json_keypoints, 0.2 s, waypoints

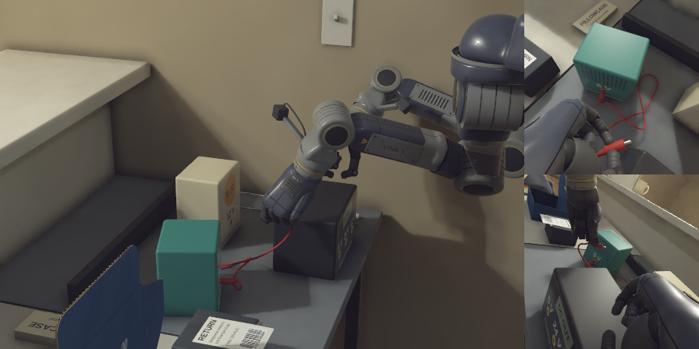R 502 104 157, -16 26 -95, 21 95 23, 10, tips 17 29 107, 18 65 108, 6 44 74, -10 40 66, -22 39 60. L 457 294 156, 47 -43 -77, -4 -88 47, 1, tips 18 -35 106, 19 -56 108, 7 -45 62, -10 -43 56, -22 -42 50. Base. Camera -587 1222 831, 70 -59 -39, -64 -77 0
{"right": {"points": [520.7, 72.4, 270.9, 498.9, 89.7, 153.2, 505.3, 118.4, 160.1], "thumb": [16.9, 29.0, 106.9], "index": [17.6, 64.9, 107.6], "middle": [6.0, 43.6, 74.3], "ring": [-9.7, 40.2, 66.4], "little": [-21.6, 39.4, 60.0]}, "left": {"points": [400.5, 346.5, 248.4, 456.7, 285.4, 161.1, 457.5, 303.5, 151.4], "thumb": [18.3, -34.9, 106.1], "index": [18.6, -55.5, 107.6], "middle": [6.7, -45.3, 62.3], "ring": [-10.1, -43.2, 55.7], "little": [-21.9, -41.8, 50.5]}, "base": [0.0, 0.0, 0.000]}

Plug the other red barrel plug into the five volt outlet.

{"right": {"points": [520.9, 72.7, 270.6, 499.0, 89.9, 152.9, 505.4, 118.6, 159.8], "thumb": [16.5, 28.8, 106.8], "index": [17.5, 65.0, 107.6], "middle": [6.0, 43.6, 74.4], "ring": [-9.7, 40.2, 66.5], "little": [-21.5, 39.4, 60.0]}, "left": {"points": [368.5, 328.9, 235.4, 431.4, 269.8, 151.4, 429.6, 286.6, 140.7], "thumb": [21.1, -50.9, 98.0], "index": [22.3, -41.5, 99.3], "middle": [6.7, -44.6, 63.0], "ring": [-9.8, -43.5, 55.4], "little": [-21.3, -41.4, 50.8]}, "base": [0.2, 0.2, 0.000]}
